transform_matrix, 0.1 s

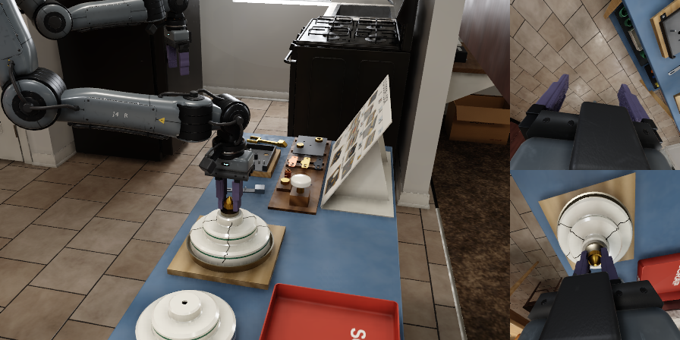R 451 -374 132, 0 0 -100, 71 -70 0, 23. L 589 270 265, 0 0 -100, 0 -100 0, 94. Base. Camera 46 -1206 684, 44 78 -45, 87 -49 1
right matrix: 0.700 0.715 -0.003 0.451 0.715 -0.700 0.002 -0.374 -0.001 -0.003 -1.000 0.132; gripper: 0.023
left matrix: 1.000 0.000 0.000 0.589 0.000 -1.000 -0.001 0.270 0.000 0.001 -1.000 0.265; gripper: 0.094
base: 0.000 0.000 0.000

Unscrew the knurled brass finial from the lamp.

right matrix: 0.291 0.957 -0.003 0.452 0.957 -0.291 0.000 -0.374 -0.001 -0.003 -1.000 0.132; gripper: 0.000
left matrix: 1.000 0.000 0.000 0.589 0.000 -1.000 0.000 0.271 0.000 0.000 -1.000 0.266
